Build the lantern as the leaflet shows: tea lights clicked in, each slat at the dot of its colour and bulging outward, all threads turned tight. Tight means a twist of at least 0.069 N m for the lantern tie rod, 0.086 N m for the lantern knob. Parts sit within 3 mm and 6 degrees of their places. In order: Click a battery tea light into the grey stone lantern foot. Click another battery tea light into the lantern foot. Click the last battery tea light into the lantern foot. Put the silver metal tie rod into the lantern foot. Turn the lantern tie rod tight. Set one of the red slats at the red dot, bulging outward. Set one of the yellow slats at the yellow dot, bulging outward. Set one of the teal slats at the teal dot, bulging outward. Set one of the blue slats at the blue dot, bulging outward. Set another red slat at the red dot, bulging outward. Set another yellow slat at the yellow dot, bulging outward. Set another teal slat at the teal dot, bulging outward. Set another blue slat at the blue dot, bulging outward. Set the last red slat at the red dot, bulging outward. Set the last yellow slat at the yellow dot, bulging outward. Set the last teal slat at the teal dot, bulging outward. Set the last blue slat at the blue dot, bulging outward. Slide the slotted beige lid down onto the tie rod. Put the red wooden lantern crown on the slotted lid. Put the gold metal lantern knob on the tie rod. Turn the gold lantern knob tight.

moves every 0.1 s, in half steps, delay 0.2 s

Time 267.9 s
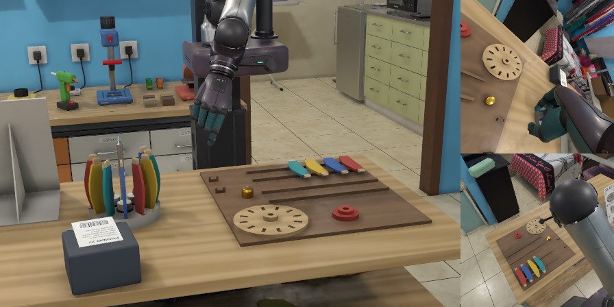C518 R497605604476596514498514401015t515526624i515567626m506543574r490540566l478539559e522484679

R623520541510426489500
R622522544507426489500
R622522544504426488500
R622522544503426486500
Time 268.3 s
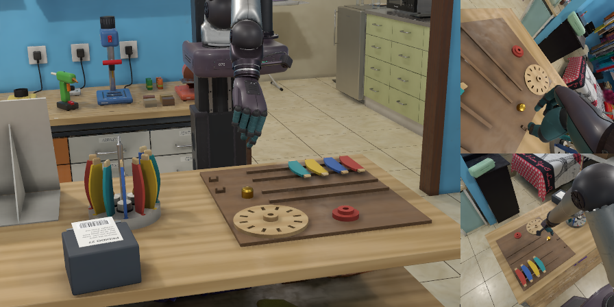C518 R516609611476597509538518409015t515526624i515567626m506543574r490540566l478539559e510481679

R620522545502424485500
R619522543501424483500
R619522543502424480500
R620522540503426479500
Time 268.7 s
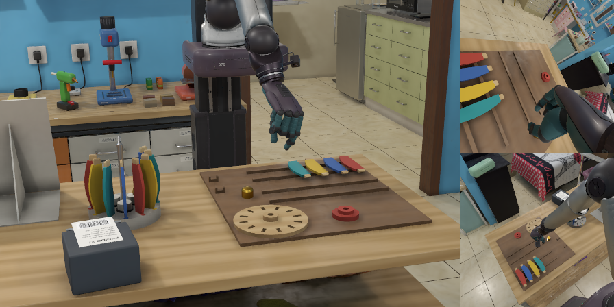C518 R534612617479598502569516430015t515526624i515567626m506543574r490540566l478539559e500483676

R620522540503426479500
R619522538506426480500
R618524541507426481500
R619526538509426485500
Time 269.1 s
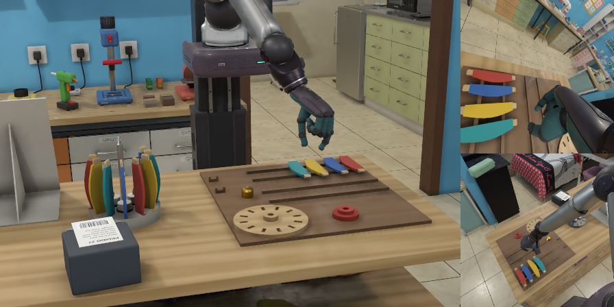C518 R556616624490599497595508469015t515526624i515567626m506543574r490540566l478539559e485497665

R617528540511428488500
R605536535511436491500
R587542530510450494500
R556534521505468497500
